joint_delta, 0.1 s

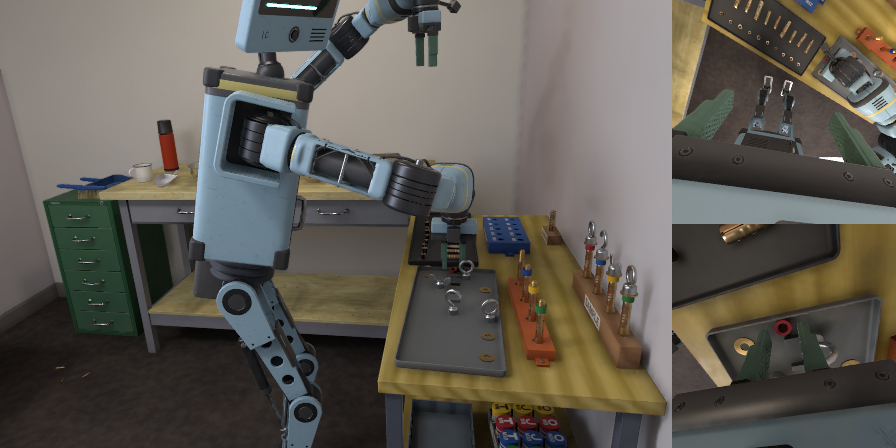R joints 86 34 -93 93 75 -78 -9, 470 -169 32, 0 0 -100, 94 -35 0, 31. L joints 143 4 -93 55 124 -112 57, 453 26 536, 1 0 -100, 0 -100 0, 110. Torso joints 497. Base. Camera 71 -1334 558, 8 95 -31, 99 -10 -6

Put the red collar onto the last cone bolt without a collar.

R489495497490490510498500 B500500500
